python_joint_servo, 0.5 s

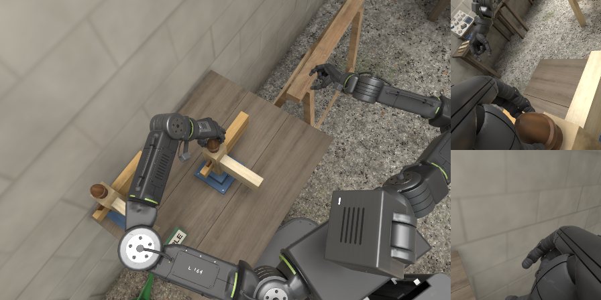R joints 32 80 -28 128 46 -54 95, 522 -292 236, 42 49 -77, 85 -51 14, 23, tips 12 15 104, 13 64 105, 6 37 62, -8 33 55, -18 33 50. L joints 111 44 -103 91 136 -70 -58, 498 115 276, 0 -1 -100, 15 99 -1, 30, tips 12 -18 104, 21 -61 106, 5 -60 106, -8 -36 47, -19 -35 43. Torso joints 676. Base. Camera 142 232 1147, 33 -15 -93, -53 -85 -6
right.servo_j([0.550, 1.388, -0.484, 2.231, 0.807, -0.939, 1.660])
right.gripper.move(0.023)
right.move_thumb(0.012, 0.015, 0.104)
right.move_index(0.013, 0.064, 0.105)
right.move_middle(0.006, 0.037, 0.062)
right.move_ring(-0.008, 0.033, 0.055)
right.move_little(-0.018, 0.033, 0.050)
left.servo_j([1.940, 0.762, -1.796, 1.589, 2.372, -1.213, -1.012])
left.gripper.move(0.030)
left.move_thumb(0.012, -0.018, 0.104)
left.move_index(0.021, -0.061, 0.106)
left.move_middle(0.005, -0.060, 0.106)
left.move_ring(-0.008, -0.036, 0.047)
left.move_little(-0.019, -0.035, 0.043)
torso.move(0.676)
base.move(0.000, 0.000, 0.000)

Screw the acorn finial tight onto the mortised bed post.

right.servo_j([0.547, 1.387, -0.485, 2.229, 0.805, -0.936, 1.660])
right.move_thumb(0.012, 0.015, 0.105)
right.move_little(-0.018, 0.033, 0.049)
left.servo_j([2.166, 0.857, -2.025, 1.885, 2.036, -0.837, -0.160])
left.gripper.move(0.037)
left.move_thumb(0.011, -0.015, 0.104)
left.move_index(0.021, -0.065, 0.106)
left.move_middle(0.005, -0.065, 0.106)
left.move_ring(-0.008, -0.035, 0.047)
left.move_little(-0.019, -0.034, 0.043)
torso.move(0.677)
